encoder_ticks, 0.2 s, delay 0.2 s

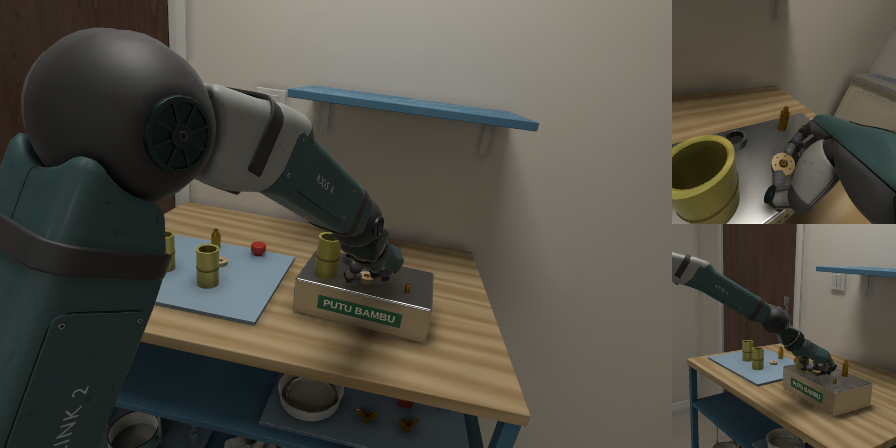R joints 4 17 105 14 45, 670 -6 84, 28 40 -87, 79 -61 -3, 15, tips 17 25 107, 17 67 108, 6 45 63. Torso joints 477. Camera 39 -225 458, 84 39 -37, 46 -88 12
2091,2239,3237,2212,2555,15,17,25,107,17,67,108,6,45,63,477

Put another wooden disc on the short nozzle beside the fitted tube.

2091,2244,3242,2202,2555,0,17,32,104,19,59,104,6,45,63,477
